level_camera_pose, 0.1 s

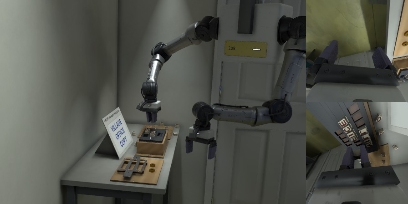R 10 459 1825, 9 99 7, -90 5 44, 19. L 211 474 1352, 0 100 0, -79 0 62, 94. Base. Camera 612, 1 19 98, 100 -3 0
R503615706509599507410505544019 L553618588500600500421500562094 B500500500

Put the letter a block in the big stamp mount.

R497618699509599510403507522000
